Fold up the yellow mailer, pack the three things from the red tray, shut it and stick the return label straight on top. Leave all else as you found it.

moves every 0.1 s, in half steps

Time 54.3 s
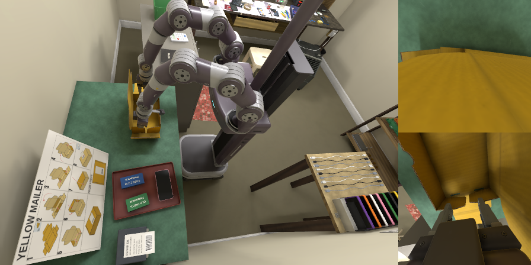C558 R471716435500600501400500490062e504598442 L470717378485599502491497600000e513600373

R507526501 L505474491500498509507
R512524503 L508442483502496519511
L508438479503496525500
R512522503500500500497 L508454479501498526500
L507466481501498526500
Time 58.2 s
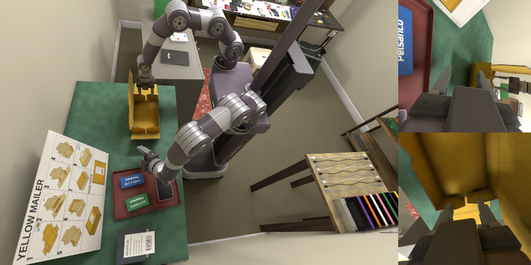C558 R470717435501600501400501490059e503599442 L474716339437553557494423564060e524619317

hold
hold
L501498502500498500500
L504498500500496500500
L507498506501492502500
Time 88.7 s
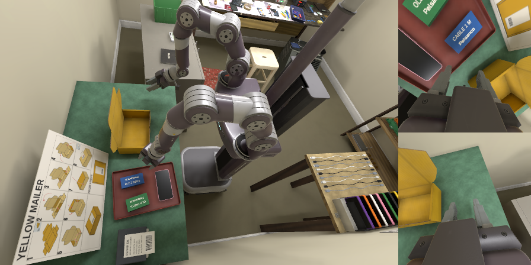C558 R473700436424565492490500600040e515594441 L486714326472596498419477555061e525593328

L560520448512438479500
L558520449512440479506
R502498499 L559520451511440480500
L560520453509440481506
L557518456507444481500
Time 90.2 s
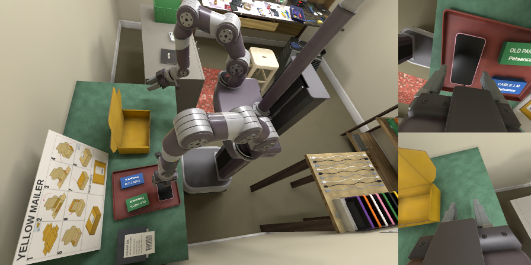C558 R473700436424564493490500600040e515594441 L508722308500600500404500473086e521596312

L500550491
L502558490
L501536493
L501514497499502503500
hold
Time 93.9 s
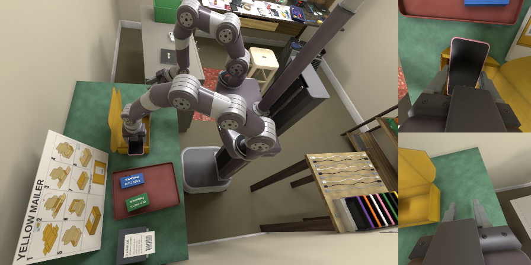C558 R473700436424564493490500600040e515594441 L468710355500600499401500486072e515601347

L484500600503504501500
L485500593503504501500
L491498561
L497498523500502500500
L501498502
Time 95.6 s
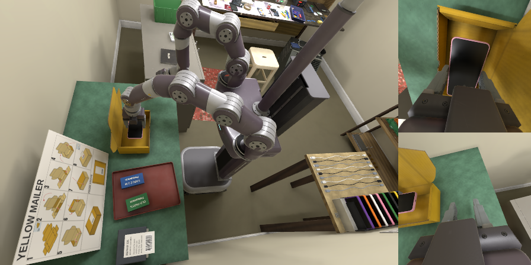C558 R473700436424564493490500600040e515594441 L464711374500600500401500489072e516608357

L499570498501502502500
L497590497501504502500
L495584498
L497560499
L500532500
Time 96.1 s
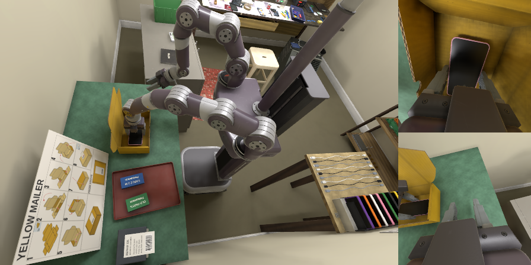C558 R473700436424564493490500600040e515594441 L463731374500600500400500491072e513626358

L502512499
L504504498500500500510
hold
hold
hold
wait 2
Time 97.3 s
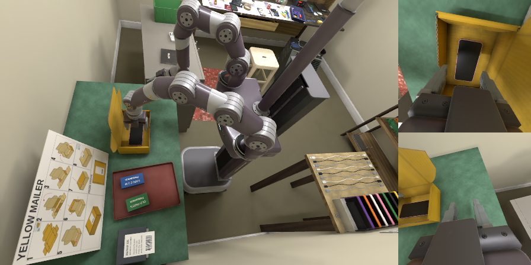C558 R473700437424564493490500600040e515594441 L466711371499600501400499495079e515608356

L522462419499548498500
L523486401499558498500
L523496393499560498497
L524500390499560498500
L523500393497558499497
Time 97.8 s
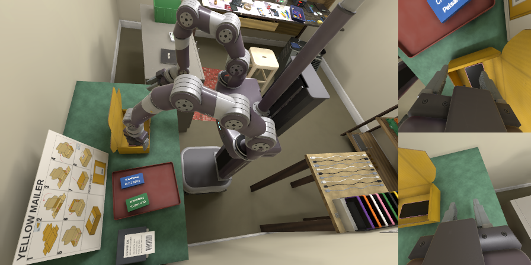C558 R473700436424564493490500600040e515594441 L472709345500600501411500545073e516597342

L522502393498560501500
L519508392498560501497
L506520394497560499500
L495532397497560499500
L485544401497560499500
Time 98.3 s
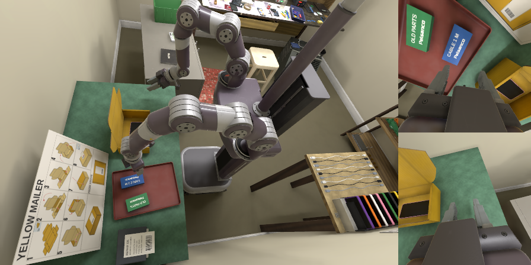C558 R473700436424564493490500600040e515594441 L474714318500600501448500585070e516599325

L482546412498556501500
L489530443498536501500
L495510476498516501497
L500500496498504501497
hold
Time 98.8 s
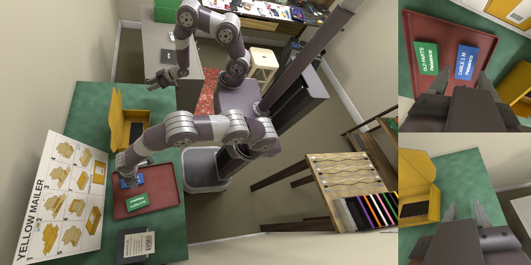C558 R473700436424564493490500600040e515594441 L471720308500600500468500595067e514607317

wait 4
L502498499
hold
hold
L501498502
hold
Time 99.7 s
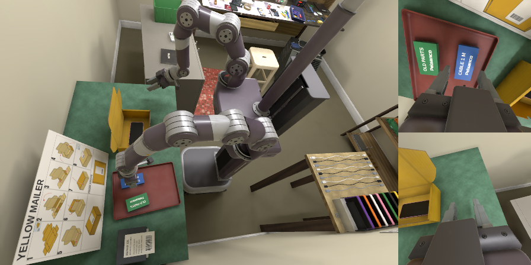C558 R473700436424564493490500600040e515594441 L471720308500600500468500595067e514607317

hold
hold
L498540501
L496576502501498502500
L498566501
L500528500
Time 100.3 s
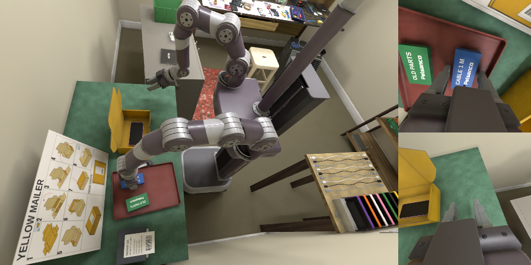C558 R473700436424564493490500600040e515594441 L470731309500600500467500594067e512617317

hold
L503498501
hold
L500500500500500500497
L502500499500500500496
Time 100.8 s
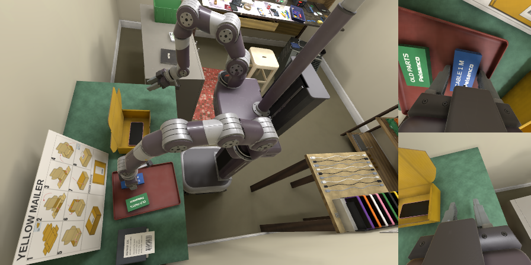C558 R473700436424564493490500600040e515594441 L470731309500600500467500594065e512618317

hold
L503498501500500500497
hold
L502498499500500500497
hold
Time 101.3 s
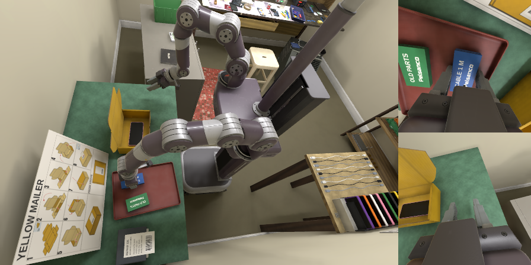C558 R473700436424564493490500600040e515594441 L470731309500600500467500594057e512618317

L502498499500500500497
hold
L503498501500500500497
hold
L502498499500500500497
hold
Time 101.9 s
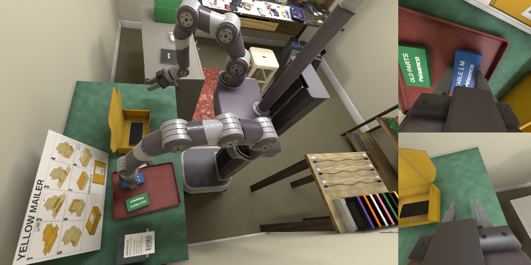C558 R473700436424564493490500600040e515594441 L470731309500600500467500594051e512618317

hold
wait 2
L508458512500502500500
L512420527500504500500
L516406545500506500500
L519416560500508500500
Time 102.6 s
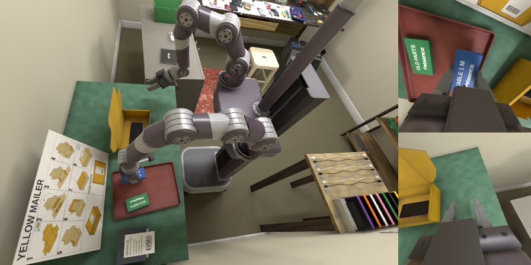C558 R473700436424564493490500600040e515594441 L472719314500600500469500595051e514606321

L509436577500510500500
L500460590500510500500
L493480600502510499500
L488492602502510499500
L486498603502508499500
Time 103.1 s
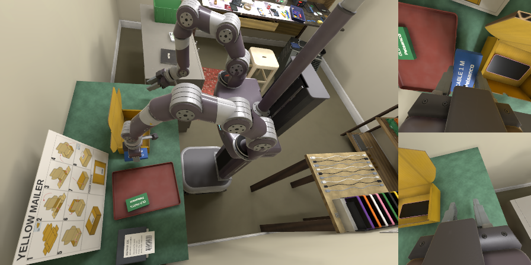C558 R473700436424564493490500600040e515594441 L472710337500600500478500598051e516598335

L487498605500508500500
L487500605500508500500
L484500604503510501500
L485500602503510501500
L485500602503508501500
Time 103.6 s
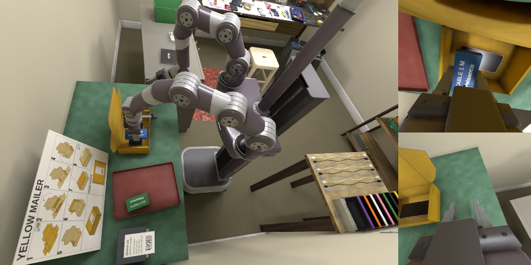C558 R473700436424564493490500600040e515594441 L467710364500600500486500599051e516604352

L486500603501508502500
L487500596500508500500
L493498562
L496498526503502501500
hold
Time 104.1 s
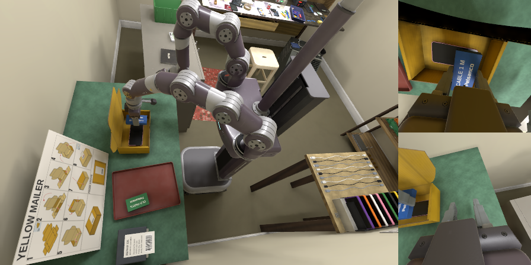C558 R473700437424564493490500600040e515594441 L464711384500600500491501600051e517612362

hold
hold
hold
L497528499
L491560500500498500500
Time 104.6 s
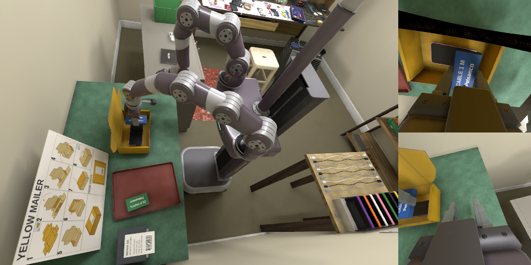C558 R473700436424564493490500600040e515594441 L464713384500600500491500600051e516614362

L490578498
L490574498501496502500
L495554498
L499530498
L501512497
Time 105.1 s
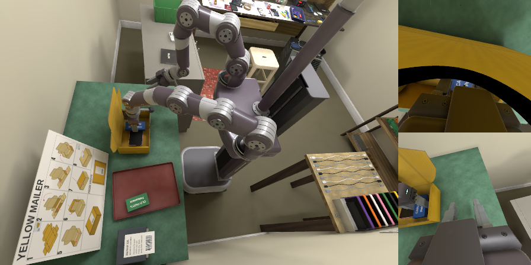C558 R473700436424564493490500600040e515594441 L462729384500600500489500599051e515632362

L501504497500500500511
hold
hold
L502498499
hold
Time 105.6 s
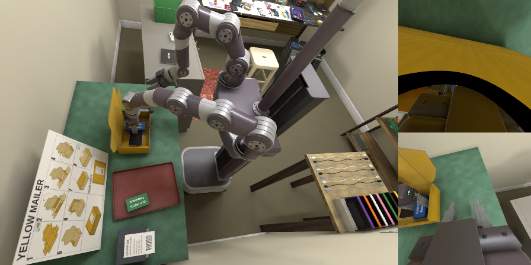C558 R473700436424564493490500600040e515594441 L461730383500600500489500599062e515633362

hold
hold
hold
L508452498
L514406498
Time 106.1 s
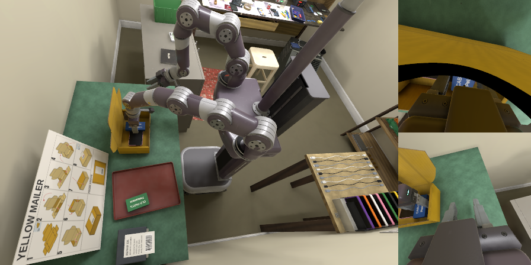C558 R473700436424564493490500600040e515594441 L462727384500600500489500599062e515629362

L518386487
L522398470
L523434435499496498500
L525472405499492498500
L527496386499490498500
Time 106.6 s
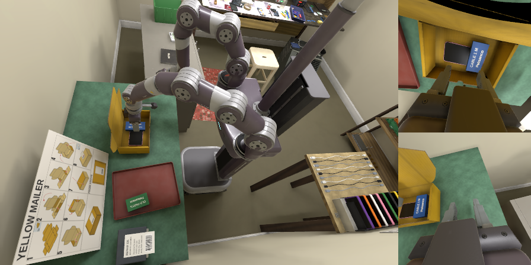C558 R473700436424564492490500600040e515594441 L467707372500600500486500599062e517603356

L527502386500490500503
L527506386500490500500
L527506386497490499500
L527506386497492499500
L526506385499492498500
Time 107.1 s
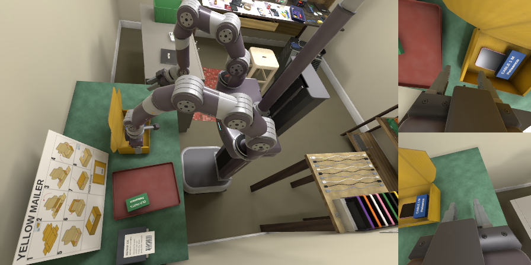C558 R473700436424564493490500600040e515594441 L473708343500600500477500597065e517596339

L526510385500490500500
L525516387498490501503
L526522389497492499500
L527526391497492499500
L524528390498490501500
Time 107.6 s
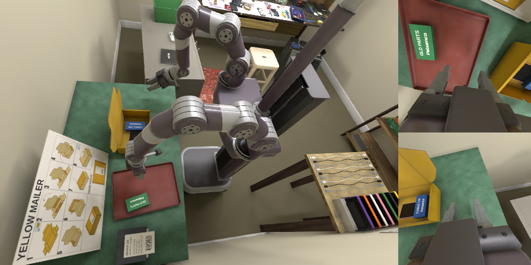C558 R473700436424564493490500600040e515594441 L479713314500600500470500595068e518598320

L526530389498490501500
L527530391500490500500
L524528399500492500500
L516516433497494499500
L508506470
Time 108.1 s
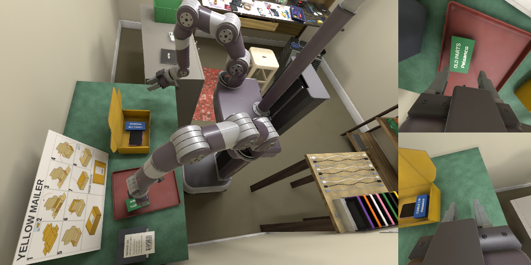C558 R473700436424564493490500600040e515594441 L485720289500600501462499593068e520604304

hold
hold
hold
hold
L495538494501500502503
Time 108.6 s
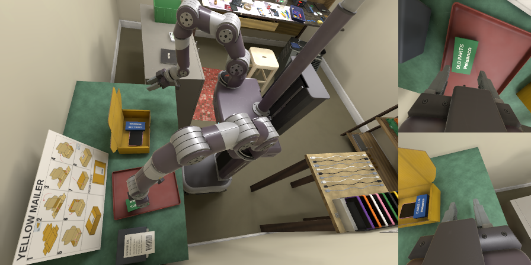C558 R473700436424564493490500600040e515594441 L485720288500600500462500593068e520604303

L489572490
L494562492500498500500
L497526497
hold
hold
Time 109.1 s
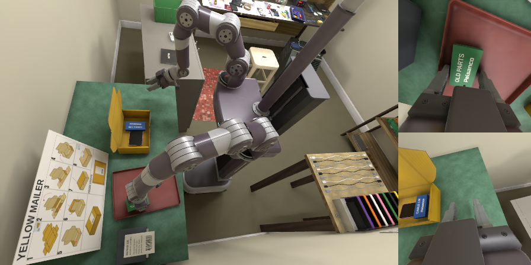C558 R473700436424564493490500600040e515594441 L483731286500600500461500592071e518615302

L503498501
hold
L502500499500500500497
hold
L503498501500500500497
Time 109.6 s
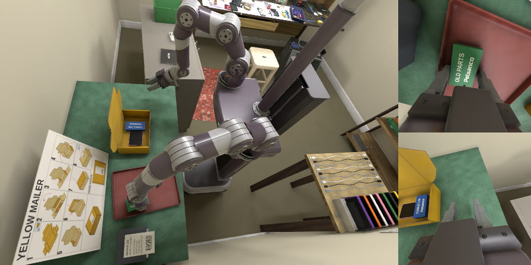C558 R473700436424564493490500600040e515594441 L483732286500600500461500592068e518615302

hold
L501498502501500502497
hold
L502498499500500500497
hold
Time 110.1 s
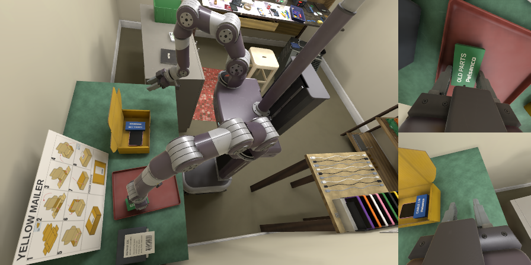C558 R473700436424564493490500600040e515594441 L483731287499600500461500592059e518615302

L503498501500500500497
hold
L501498502500500500497
hold
L502498499
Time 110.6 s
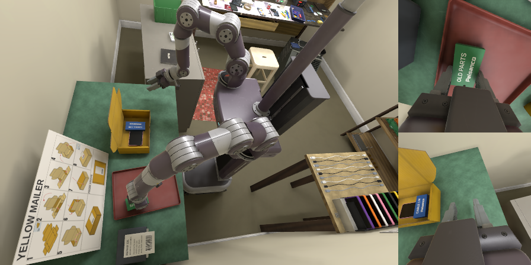C558 R473700436424564493490500600040e515594441 L483731287500600500461500592055e518615302

hold
hold
hold
L495468522500502500500
L489438547500506500500
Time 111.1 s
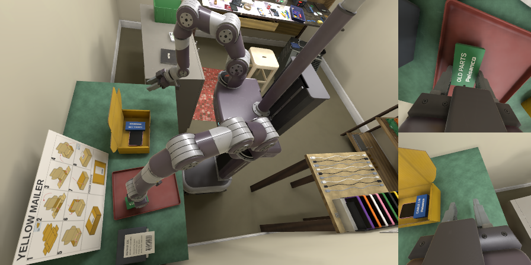C558 R473700436424564493490500600040e515594441 L482728289500600500462500593055e518613303

L483430569500508500500
L482442585500510500500
L479448593500510500500
L479452593500510500500
L480458595502510499500
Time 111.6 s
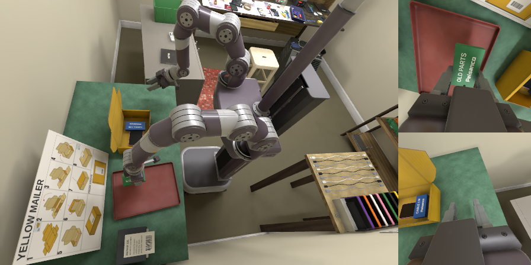C558 R473700436424564493490500600040e515594441 L477714311499600499470500596055e518600318

L483466598502510499500
L485478602502512499500
L486488603500512500500
L487496605500510500500
L487498605503510501500
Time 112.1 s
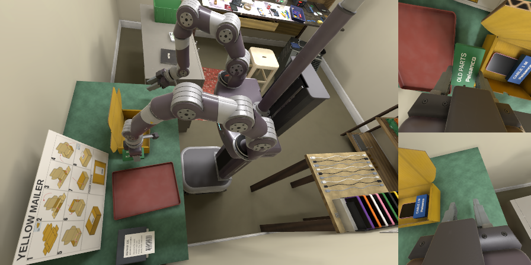C558 R473700436424564493490500600040e515594441 L473710335500600499479501598055e517598335

L488500604503510501500
L491502605503510501500
L488500604503510501500
L490500597502510499500
L494500564
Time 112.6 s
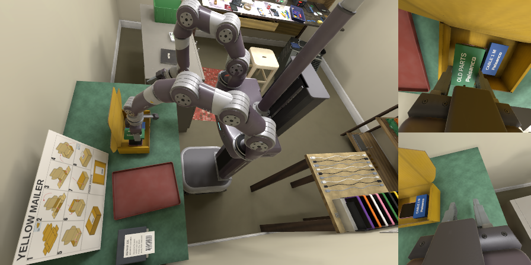C558 R473700436424564493490500600040e515594441 L469710364500600500488500599055e517603351

L499500527501502502500
hold
hold
hold
hold
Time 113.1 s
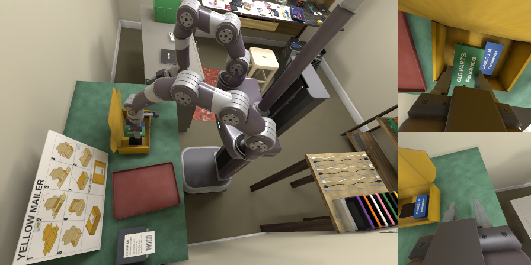C558 R473700436424564493490500600040e515594441 L469711366499600500489500599055e517604353

L497528499
L495560498
L496578495
L496572495500502500500
L498554496
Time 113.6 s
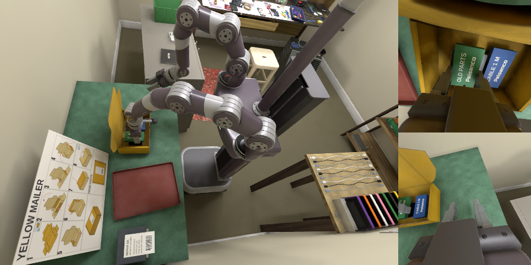C558 R473700436424564493490500600040e515594441 L467726365500600500489500599055e514616353

L499530498
L502512499
L502504499500500500511
hold
hold
